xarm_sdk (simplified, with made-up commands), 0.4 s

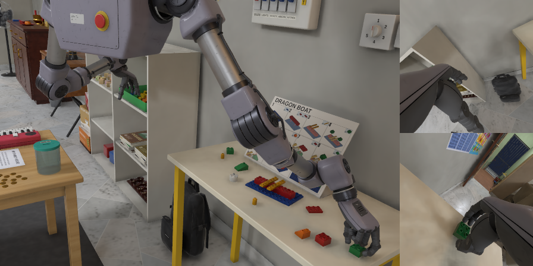R 218 -697 26, 0 1 -100, -35 -94 0, 41, tips 15 18 125, 23 73 126, 5 75 125, -11 41 66, -27 38 59. L 487 386 219, 0 0 -100, -100 0 0, 96, tips 15 12 123, 26 -105 124, 5 -106 125, -16 -106 122, -40 -102 103. Base. Camera -751 -734 647, 81 48 -34, 52 -85 5
right.set_servo_cartesian([217.7, -697.5, 25.8, -179.7, 0.3, -20.5])
right.set_gripper_position(363)
right.move_thumb(15.5, 18.1, 124.6)
right.move_index(22.9, 73.4, 125.7)
right.move_middle(5.0, 74.8, 125.3)
right.move_ring(-11.4, 40.5, 65.7)
right.move_little(-27.0, 37.5, 59.5)
left.set_servo_cartesian([487.0, 386.2, 218.6, -180.0, 0.0, -90.0])
left.set_gripper_position(850)
left.move_thumb(15.0, 12.0, 123.1)
left.move_index(25.9, -105.4, 124.4)
left.move_middle(5.0, -106.2, 125.3)
left.move_ring(-16.1, -106.3, 121.7)
left.move_little(-39.7, -102.0, 103.2)
base.move(0.0, 0.0, 0.0)

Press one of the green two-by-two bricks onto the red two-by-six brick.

right.set_servo_cartesian([218.1, -698.1, 19.5, -179.8, 0.1, -20.5])
right.set_gripper_position(228)
right.move_thumb(15.0, 25.6, 124.6)
right.move_index(21.5, 63.6, 125.7)
right.move_middle(5.0, 66.5, 125.3)
right.move_ring(-11.5, 40.5, 65.8)
right.move_little(-27.2, 37.9, 59.6)
left.set_servo_cartesian([487.0, 386.2, 218.7, -180.0, 0.0, -90.0])
base.move(0.0, 0.1, 0.0)
